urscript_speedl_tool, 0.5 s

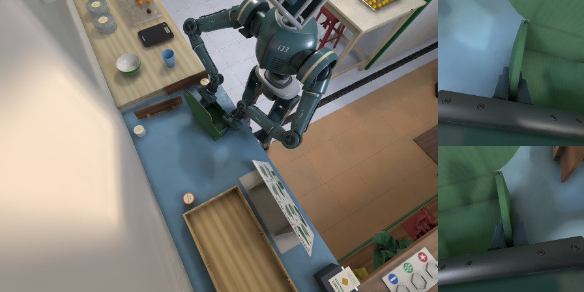R -121 1098 699, -51 77 -39, -62 -1 79, 9. L 23 1100 526, -50 77 -39, -62 -1 78, 9. Base. Camera 1129, 0 93 37, 100 0 0

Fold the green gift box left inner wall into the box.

speedl(in_tool([-0.011, -0.013, 0.002, -0.08, -0.01, 0.08]), a=5) # right
rq_move(186) # right
speedl(in_tool([0.009, -0.013, 0.019, -0.09, 0.01, 0.08]), a=5) # left
rq_move(186) # left
set_base([0.000, 0.000, 0.000])
